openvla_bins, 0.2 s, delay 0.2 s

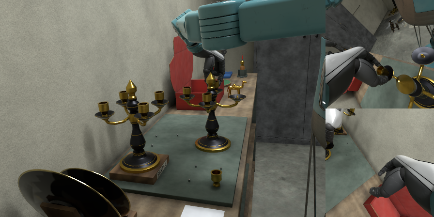R 207 -209 1097, 8 95 29, -100 8 3, 28, tips 15 17 124, 15 76 125, 6 44 74. L 172 -84 918, 7 95 29, -77 24 -59, 15, tips 15 -26 124, 16 -69 126, 7 -45 63. Camera 408, -8 -95 -30

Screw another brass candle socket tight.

128 128 128 128 128 128 74 128 128 128 128 128 128 128 128 128 128 128 128 124 71 110 42 128 128 128 128 128 128 128 128 128
